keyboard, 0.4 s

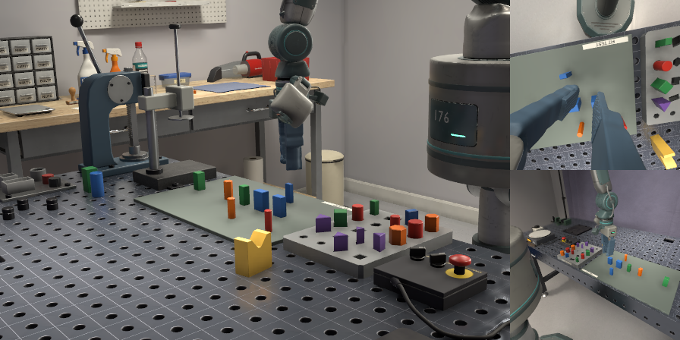R 68 310 1325, 0 100 -1, 20 -1 -98, 27. Base. Camera 425, -1 24 97, 100 4 0

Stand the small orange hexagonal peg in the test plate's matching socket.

> a77 f1 w58 e2
